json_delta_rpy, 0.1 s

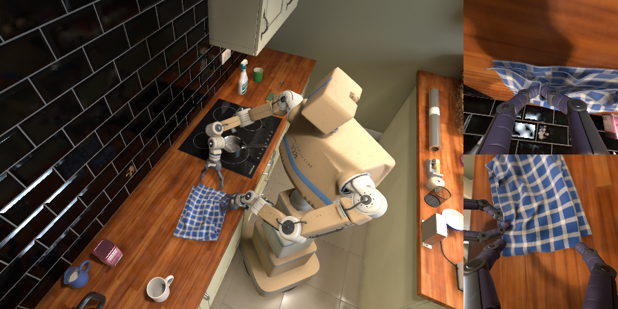R 439 -243 989, 27 40 -88, 63 -76 -15, 110, tips 0 -63 146, 0 63 147. L 418 -135 940, 52 -49 -70, 56 81 -16, 0, tips 0 7 147, 0 -8 148. Camera 625 515 2165, -24 -60 -77, -94 34 3

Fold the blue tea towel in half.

{"left": {"position": {"x": -0.8, "y": -2.6, "z": -0.6}}}
